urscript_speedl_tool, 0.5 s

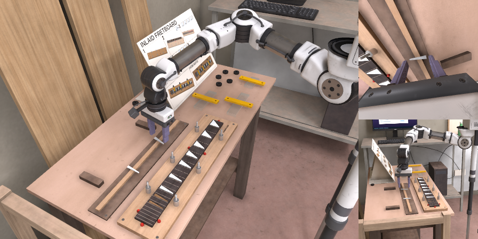R -83 711 819, 0 100 0, -76 0 66, 53. Base. Camera 753, -1 62 79, 100 2 0

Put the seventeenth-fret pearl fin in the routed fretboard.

speedl(in_tool([0.000, -0.001, 0.024, 0.00, 0.00, 0.00]), a=5)
rq_move(131)
set_base([0.000, 0.000, 0.000])
